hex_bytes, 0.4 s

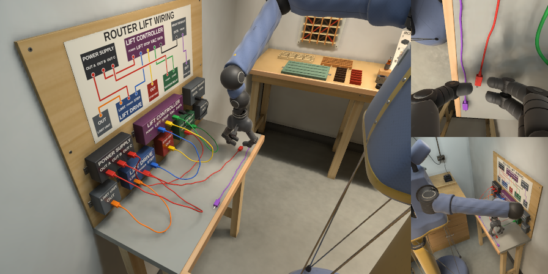R 157 729 967, 10 98 19, -89 0 45, 24, tips 0 -24 159, 15 23 160, -15 22 160. Base. Camera 768, 0 58 81, 100 0 0

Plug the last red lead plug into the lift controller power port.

7F77FE8547F7807811D78800800800800800800800800800800800800
